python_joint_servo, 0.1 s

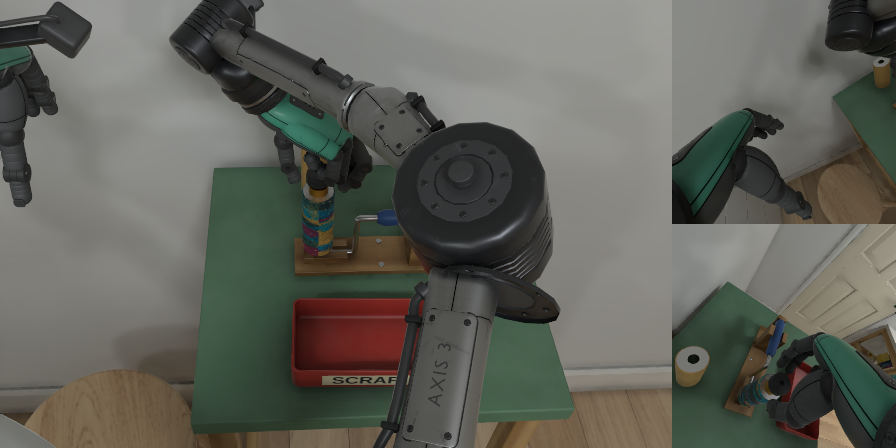R joints 123 28 -116 71 88 -109 135, 597 -264 157, 0 1 -100, -19 -98 -1, 43, tips 15 18 124, 24 76 126, 7 76 126, -10 40 66, -21 39 60. L joints 118 25 -77 99 73 -97 71, 522 7 295, 0 0 -100, -100 0 0, 96, tips 15 12 123, 21 -106 124, 4 -106 125, -13 -107 122, -28 -104 102. Torso joints 184. Base. Camera 47 -195 708, 65 -11 -75, -13 -99 3
right.servo_j([2.149, 0.486, -2.023, 1.233, 1.538, -1.911, 2.354])
right.gripper.move(0.043)
right.move_thumb(0.015, 0.018, 0.124)
right.move_index(0.024, 0.076, 0.126)
right.move_middle(0.007, 0.076, 0.126)
right.move_ring(-0.010, 0.040, 0.066)
right.move_little(-0.021, 0.039, 0.060)
left.servo_j([2.068, 0.444, -1.335, 1.734, 1.271, -1.698, 1.235])
left.gripper.move(0.096)
left.move_thumb(0.015, 0.012, 0.123)
left.move_index(0.021, -0.106, 0.124)
left.move_middle(0.004, -0.106, 0.125)
left.move_ring(-0.013, -0.107, 0.122)
left.move_little(-0.028, -0.104, 0.102)
torso.move(0.184)
base.move(0.000, 0.000, 0.000)

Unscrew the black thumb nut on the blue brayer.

right.servo_j([2.114, 0.324, -2.127, 0.903, 1.786, -2.019, 2.592])
right.gripper.move(0.044)
right.move_ring(-0.010, 0.040, 0.065)
left.servo_j([2.066, 0.444, -1.336, 1.735, 1.271, -1.697, 1.236])
